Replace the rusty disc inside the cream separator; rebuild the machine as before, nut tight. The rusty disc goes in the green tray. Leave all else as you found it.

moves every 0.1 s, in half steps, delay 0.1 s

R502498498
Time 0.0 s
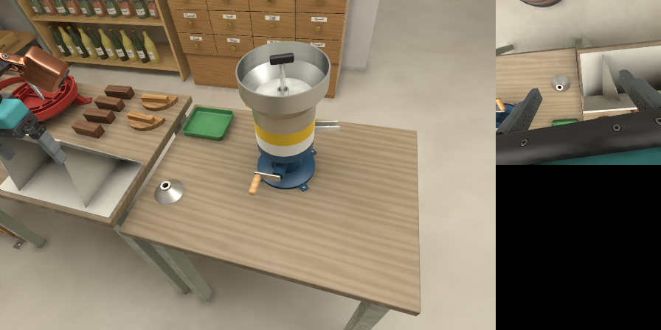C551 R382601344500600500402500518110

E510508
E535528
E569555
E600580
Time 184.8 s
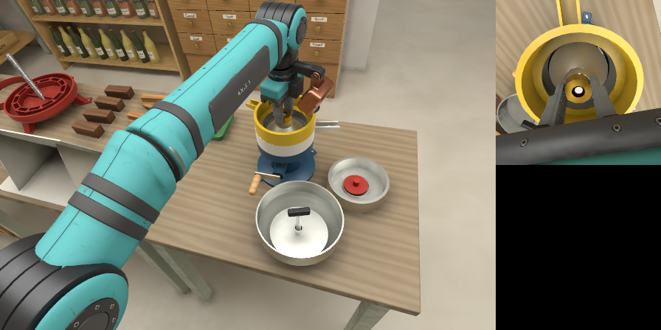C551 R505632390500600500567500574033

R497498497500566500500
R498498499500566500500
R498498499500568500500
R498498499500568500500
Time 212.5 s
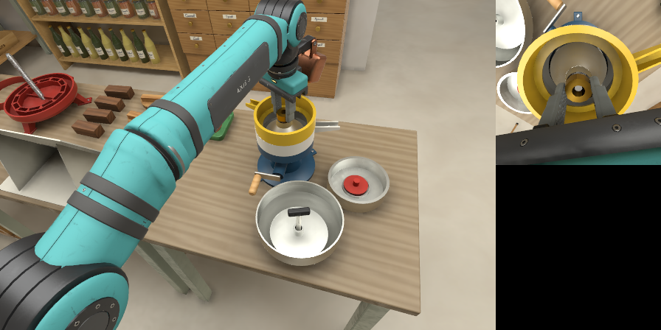C551 R505631390500600500463500593033

R497498496500640500500
R497498497500640500500
R498498496502642500500
R497498496502642500500
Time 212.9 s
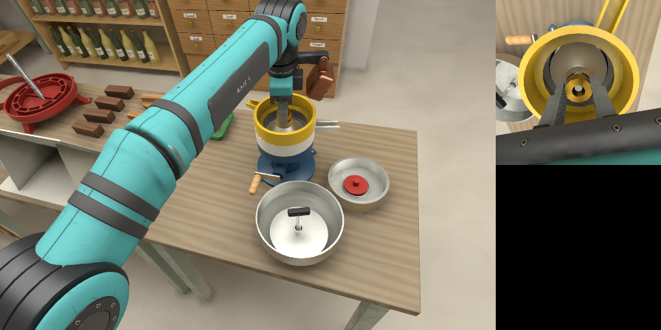C551 R505631390500600500533500594033

R499498496502642499500
R498498497500642500500
R499498496500642500500
R498498496500638500500
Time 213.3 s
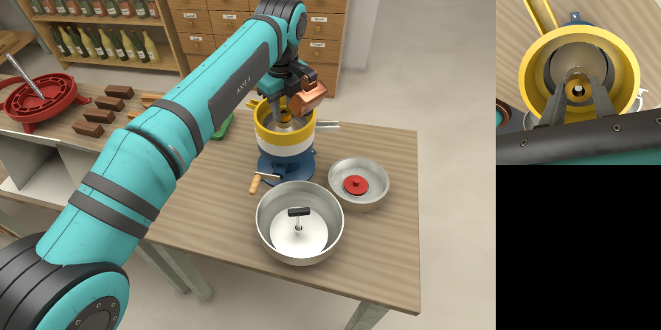C551 R505631390500600500592500539033

R498498495500622500500
R497498495500598500500
R496498496500562500500
R497498494500532500500
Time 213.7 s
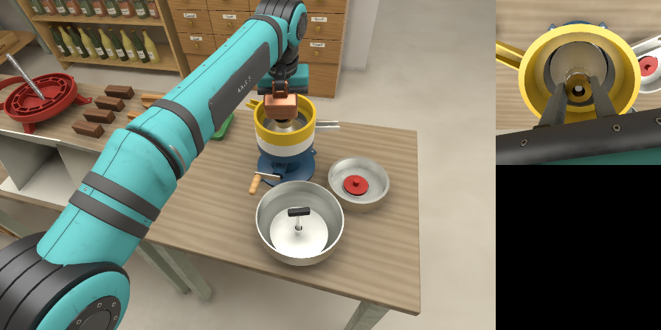C551 R505631390500600500598500479033

R497498495
hold
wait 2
R498496499
hold
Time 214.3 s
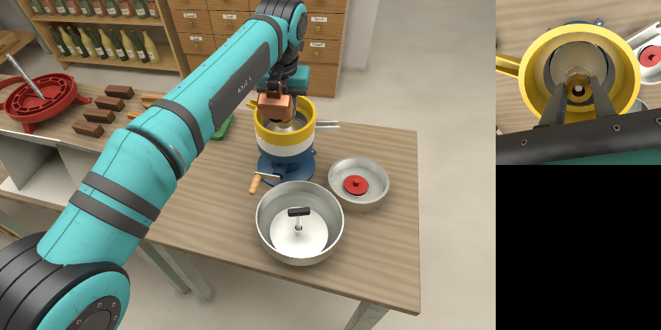C551 R505631390500600500597500474033

hold
hold
R498496499500500500500
hold
hold
hold
R498498499500500500512
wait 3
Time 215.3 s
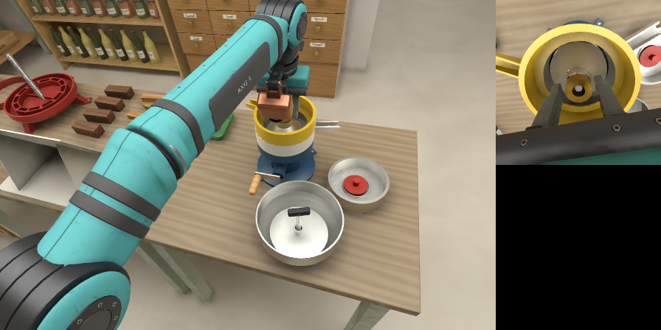C551 R505631390500600500597500474045

R498496499500494500500
R497496497502472499500
R497498495502444499500
R497498495500412500500
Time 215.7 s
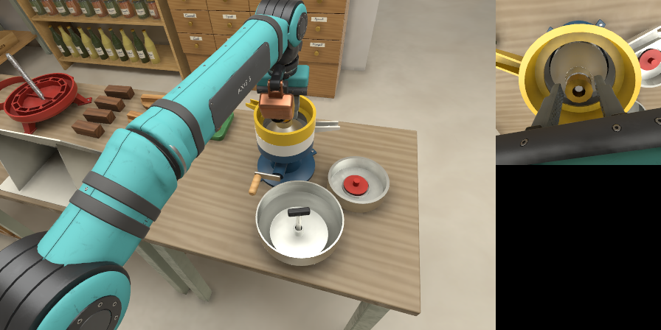C551 R505631390500600500599500487045

R498498496500388498500
R498496498500374498500
R496496497500368500500
R496496499500368500500
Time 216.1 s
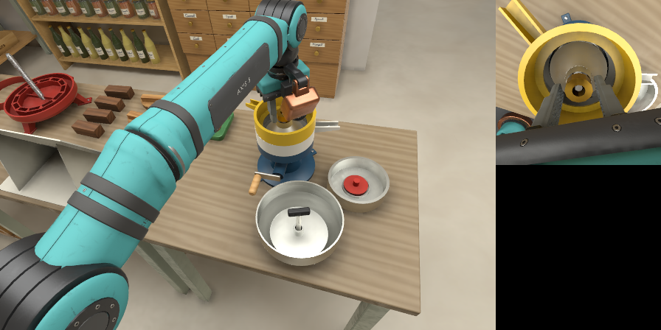C551 R505631390500600500579500561045

R498498499500368500500
R499496499501368499500
R499496498502366499500
R497496497500366500500
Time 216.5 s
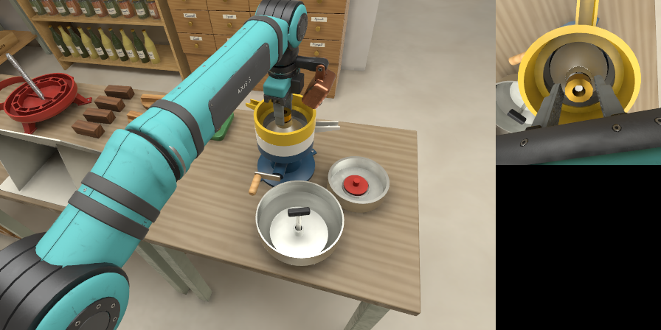C551 R505631390500600500523500597045

R498496499500366498500
R498496498500368498500
R498496498500368500500
R499496497500368500500
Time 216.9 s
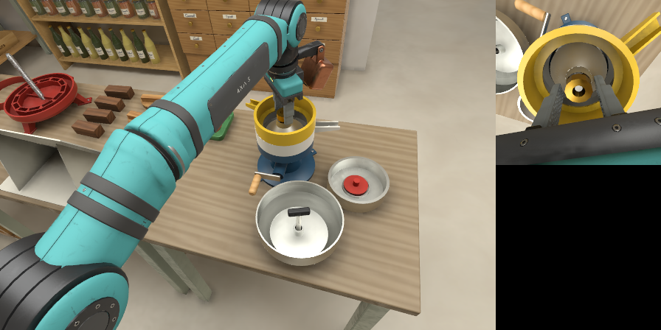C551 R505631390500600500448500586045

R498498499500368500500
R499498499500368500500
R496496498500366500500
R497496499500366500500
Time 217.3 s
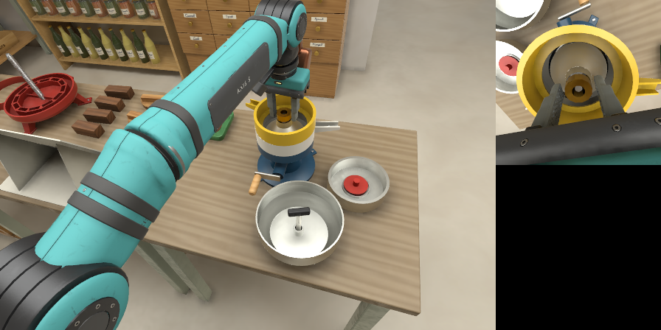C551 R505631390500600500401500515045

R498496499500366500500
R498496498500368500500
R498496498500368500500
R499496497500368500500
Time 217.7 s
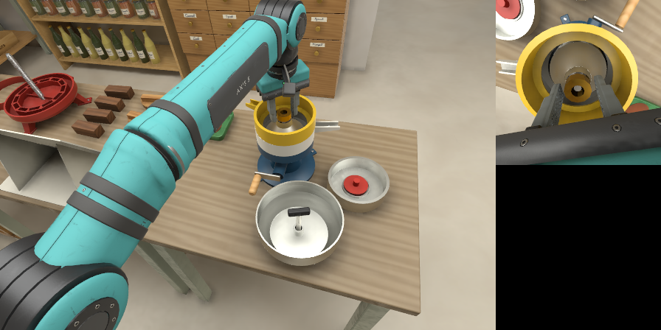C551 R505631390500600500414500450045

R498496499500368500500
R498498499500368500500
R497498500500366500500
R497498499500366500500
